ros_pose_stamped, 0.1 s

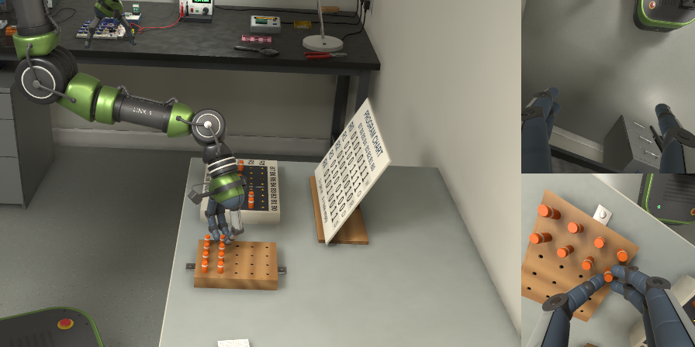R 417 -477 50, 0 0 -100, -21 98 0, 5, tips 0 -12 145, 12 12 147, -12 9 146. L 442 593 138, 0 0 -100, -100 0 0, 126, tips 0 75 145, 12 -74 147, -12 -74 147. Base. Camera -85 -1660 895, 39 79 -47, 91 -41 5
right_pose: {position: {x: 0.4166, y: -0.4768, z: 0.0500}, orientation: {x: 0.103, y: -0.995, z: 0.000, w: 0.001}}
right_gripper: {position: 0.0053}
right_thumb: {thumb_x: 0.0000, thumb_y: -0.0120, thumb_z: 0.1447}
right_index: {index_x: 0.0115, index_y: 0.0118, index_z: 0.1466}
right_middle: {middle_x: -0.0115, middle_y: 0.0090, middle_z: 0.1460}
left_pose: {position: {x: 0.4422, y: 0.5935, z: 0.1382}, orientation: {x: 0.707, y: -0.707, z: 0.000, w: 0.001}}
left_gripper: {position: 0.1261}
left_thumb: {thumb_x: 0.0000, thumb_y: 0.0752, thumb_z: 0.1454}
left_index: {index_x: 0.0115, index_y: -0.0741, index_z: 0.1465}
left_middle: {middle_x: -0.0115, middle_y: -0.0741, middle_z: 0.1465}
base: {forward: 0.0000, left: 0.0000, turn_left: 0.000}

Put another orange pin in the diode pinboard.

right_pose: {position: {x: 0.4166, y: -0.4759, z: 0.0687}, orientation: {x: 0.103, y: -0.995, z: 0.000, w: 0.001}}
right_gripper: {position: 0.0000}
right_thumb: {thumb_x: 0.0000, thumb_y: -0.0047, thumb_z: 0.1416}
right_index: {index_x: 0.0115, index_y: 0.0036, index_z: 0.1434}
right_middle: {middle_x: -0.0115, middle_y: 0.0041, middle_z: 0.1438}
left_pose: {position: {x: 0.4421, y: 0.5935, z: 0.1381}, orientation: {x: 0.707, y: -0.707, z: 0.000, w: 0.001}}
base: {forward: -0.0001, left: -0.0001, turn_left: 0.000}
